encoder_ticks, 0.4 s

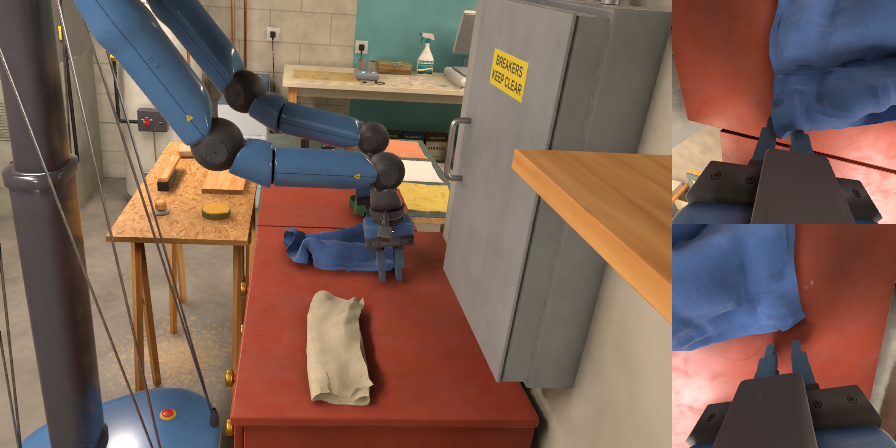R joints -3 28 61 -1 -81 -87, 632 -191 941, 14 0 -99, 99 -1 14, 22. L joints -19 35 49 -3 -76 -71, 634 38 941, 14 0 -99, -99 1 -14, 23. Torso joints 844. Base. Camera 418 -1292 1530, 8 91 -40, 100 -6 6
2016,2369,2736,2042,1131,1060,22,1834,2449,2601,2017,1182,1236,23,844,0,0,2048

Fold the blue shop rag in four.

2022,2367,2743,2043,1126,1055,35,1840,2444,2611,2018,1176,1230,36,844,0,0,2048
